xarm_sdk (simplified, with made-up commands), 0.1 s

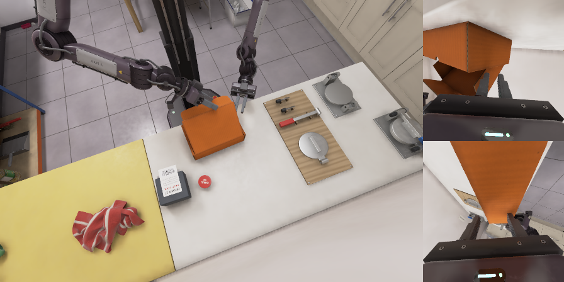R 397 22 187, 33 67 -66, -89 -2 -46, 58. L 421 140 95, 82 -55 -14, 56 83 0, 18. Base. Camera 797 -91 847, -35 8 -93, 34 94 -5
right.set_servo_cartesian([397.5, 22.4, 186.8, -144.9, 36.2, -66.4])
right.set_gripper_position(451)
left.set_servo_cartesian([421.2, 139.7, 94.7, -179.6, 82.1, 146.5])
left.set_gripper_position(138)
base.move(0.0, 0.0, 0.0)

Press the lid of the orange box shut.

right.set_servo_cartesian([397.7, 22.0, 186.3, -144.8, 36.2, -66.4])
left.set_servo_cartesian([431.5, 135.4, 85.7, -179.5, 82.0, 146.2])
base.move(0.0, 0.1, 0.0)
